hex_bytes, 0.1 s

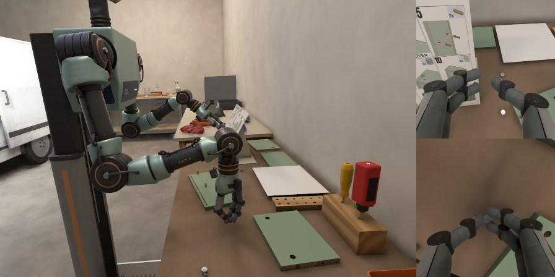R 45 411 637, 0 100 2, 78 -1 63, 3, tips 0 -11 145, 12 10 147, -12 7 146. L 53 255 1171, 74 67 -7, -11 1 -99, 13, tips 0 16 145, 12 -15 146, -12 -14 146. Base. Camera 458, -1 25 97, 100 4 0

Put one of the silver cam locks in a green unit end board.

7D085E7F17FE7FD6A3FFF800800800800800800800800800800800800800800800E40800800800800800800800800800800800800
